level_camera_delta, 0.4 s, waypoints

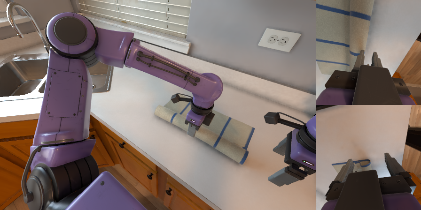R 344 399 154, 0 100 0, -60 0 -80, 94. L 137 446 302, 0 100 0, -61 0 -80, 25. Base. Camera 509, 0 71 70, 100 0 0

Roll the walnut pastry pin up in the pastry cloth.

R500500500 L522501529500500500500 B500500500
